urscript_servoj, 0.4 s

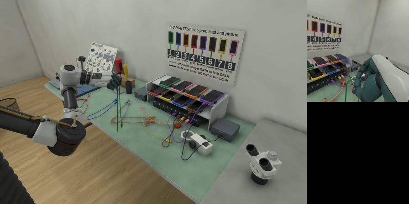R joints 1 51 111 -21 -107 113, 371 -598 1050, 33 -57 -75, -37 -81 45, 0, tips 18 38 107, 19 51 108, 7 45 63, -10 43 56, -22 42 51. Torso joints 359. Base. Camera -438 -691 1442, 85 -7 -52, -11 -99 -4
servoj([0.0097, 0.8949, 1.9393, -0.3604, -1.8678, 1.9792])
rq_move(255)
set_thumb([0.018, 0.038, 0.107])
set_index([0.019, 0.051, 0.108])
set_middle([0.007, 0.045, 0.063])
set_ring([-0.010, 0.043, 0.056])
set_little([-0.022, 0.042, 0.051])
set_torso([0.359])
set_base([0.000, 0.000, 0.0000])

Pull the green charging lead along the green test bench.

servoj([0.0577, 0.8510, 1.8761, -0.4834, -1.8743, 2.0758])
set_thumb([0.018, 0.044, 0.104])
set_index([0.020, 0.045, 0.104])
set_ring([-0.010, 0.043, 0.055])
set_little([-0.021, 0.041, 0.051])
